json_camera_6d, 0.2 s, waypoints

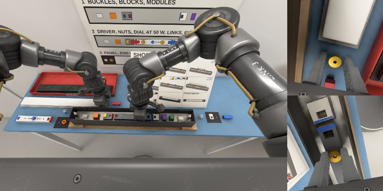R -12 97 615, 0 54 84, -9 84 -54, 21. L -216 45 722, 0 54 84, 2 -84 54, 31. Base. Head 0 57. Camera 1496, 0 -54 -84
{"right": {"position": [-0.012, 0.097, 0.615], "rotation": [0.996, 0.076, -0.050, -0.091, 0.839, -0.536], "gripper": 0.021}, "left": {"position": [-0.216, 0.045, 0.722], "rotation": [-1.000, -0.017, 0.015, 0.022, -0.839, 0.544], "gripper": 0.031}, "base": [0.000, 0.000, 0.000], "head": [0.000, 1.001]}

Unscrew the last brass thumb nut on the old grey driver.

{"right": {"position": [-0.012, 0.097, 0.615], "rotation": [0.919, -0.333, 0.213, 0.395, 0.774, -0.494], "gripper": 0.012}, "left": {"position": [-0.215, 0.045, 0.722], "rotation": [-1.000, -0.017, 0.015, 0.022, -0.839, 0.544], "gripper": 0.031}, "base": [0.000, 0.000, 0.000], "head": [0.000, 1.000]}
